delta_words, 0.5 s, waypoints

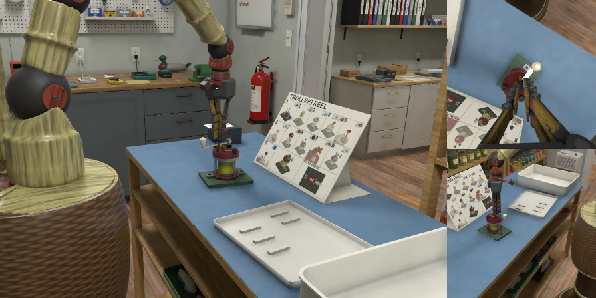R -5 381 1385, 1 100 0, -83 0 56, 10. Camera 553, 1 30 95, 100 -2 0

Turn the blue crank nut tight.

R left 1 down 4 near 1 cw 63 close 1
